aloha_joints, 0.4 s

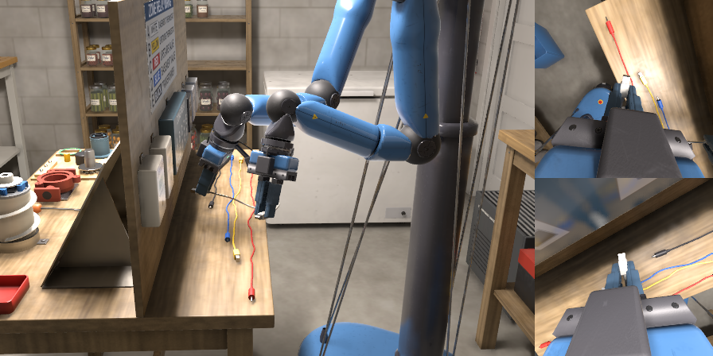R joints -45 22 79 -20 -89 60, 508 106 90, 38 -11 -92, -28 -96 0, 14. L joints 7 -16 129 -16 -100 46, 360 312 119, 18 30 -94, 85 -53 -1, 14. Torso joints 772. Base. Camera 383 1402 601, -2 -94 -35, -100 2 1
[0.121, -0.283, 2.256, -0.284, -1.738, 0.804, 0.15, -0.788, 0.377, 1.380, -0.351, -1.553, 1.043, 0.15, 0.772, 0.000, 0.000, 0.000]

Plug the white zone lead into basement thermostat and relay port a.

[0.181, -0.201, 2.260, -0.191, -1.744, 0.473, 0.00, -0.816, 0.415, 1.448, -0.333, -1.638, 0.941, 0.00, 0.772, 0.000, 0.000, 0.000]
